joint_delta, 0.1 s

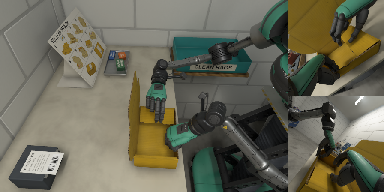R joints 38 29 -38 84 107 -59 -73, 498 0 90, 5 58 -81, 7 81 58, 29, tips 15 26 124, 23 69 125, 6 70 125, -10 40 66, -21 39 60. L joints 13 13 -26 123 1 -94 28, 433 97 55, -9 0 -100, -100 3 9, 0, tips 14 -40 124, 22 -52 124, 6 -52 125, -10 -43 56, -22 -42 51. Torso joints 253. Base. Camera 545 483 670, 2 -72 -69, -100 -4 2

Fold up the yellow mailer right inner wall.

R502498500496500499499505t500495501m500500500r500500500l501499501 L495501499490500507501500t507458475i497518491m498520488r500501500l501501501 B500500500
